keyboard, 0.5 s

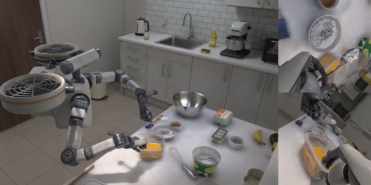R 16 900 1097, 21 95 22, 68 -30 67, 6, tips 15 39 124, 23 61 124, 6 58 124, -10 42 56, -22 42 51. L 76 834 1302, 6 0 -100, -30 -95 -2, 0, tips 18 -38 106, 19 -50 107, 7 -45 62, -10 -43 56, -22 -42 51. Camera 975, 1 44 90, 100 -1 0

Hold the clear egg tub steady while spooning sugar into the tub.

R> x6 L> a45 r16 s62 e3 thumb 0 -1 -1 index 0 1 -1
